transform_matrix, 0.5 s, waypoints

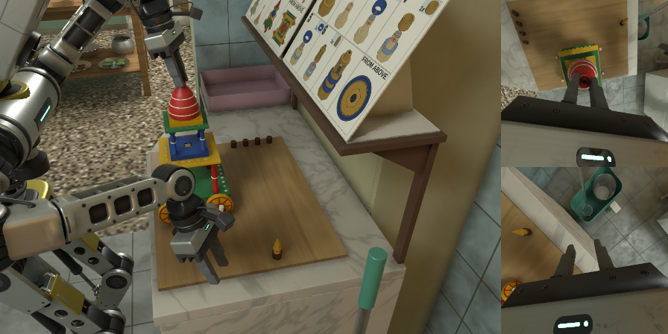R 486 -363 146, 31 -14 -94, -42 -91 0, 36. L 432 14 383, 25 -8 -97, -29 -96 0, 20. Base. Camera 490 -916 775, 9 81 -58, 99 -12 -1
right matrix: 0.850 -0.424 0.311 0.486 -0.400 -0.906 -0.141 -0.363 0.342 -0.004 -0.940 0.146; gripper: 0.036
left matrix: 0.926 -0.287 0.247 0.432 -0.276 -0.958 -0.078 0.014 0.259 0.004 -0.966 0.383; gripper: 0.020
base: 0.000 0.000 0.000

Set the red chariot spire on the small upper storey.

left matrix: 0.925 -0.287 0.247 0.432 -0.277 -0.958 -0.077 0.014 0.259 0.003 -0.966 0.382; gripper: 0.032
